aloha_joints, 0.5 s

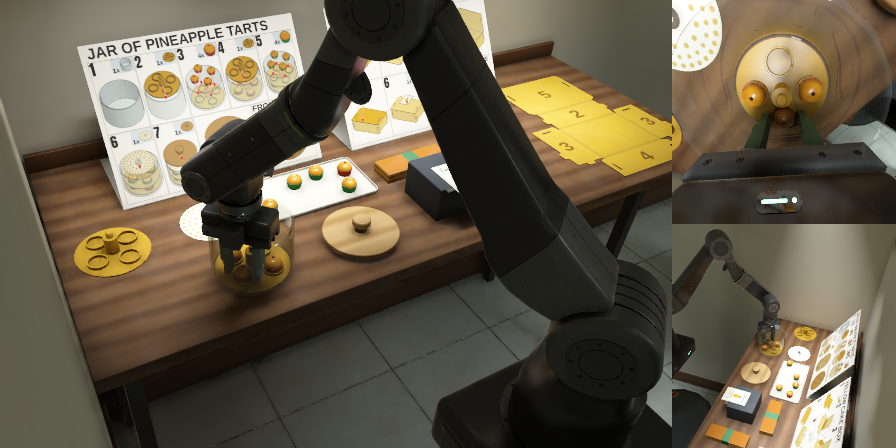R joints -36 49 84 0 47 81, 521 259 32, 0 0 -100, -71 -71 0, 40. Torso joints 478. Base. Camera -199 518 739, 67 -40 -63, -48 -87 4
[-0.633, 0.857, 1.460, 0.006, 0.822, 1.413, 0.36, 0.478, 0.000, 0.000, 0.000]

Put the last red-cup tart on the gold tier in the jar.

[-0.633, 0.792, 1.450, 0.005, 0.897, 1.414, 0.36, 0.478, 0.000, 0.000, 0.000]
